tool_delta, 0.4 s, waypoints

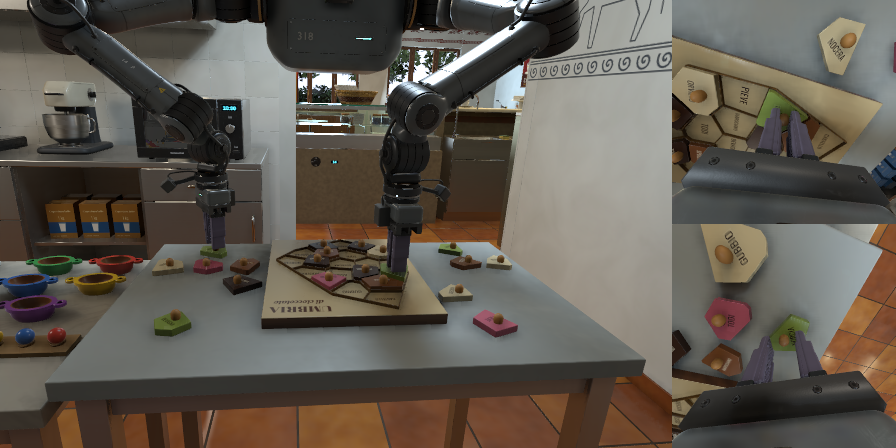R -263 314 879, 0 100 0, -55 0 83, 33. L 124 297 731, 0 100 0, 20 0 -98, 14. Base. Camera 349, 1 29 96, 100 -3 0

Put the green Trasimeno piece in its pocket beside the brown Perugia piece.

R500500508500500500478 L500500505500500500519
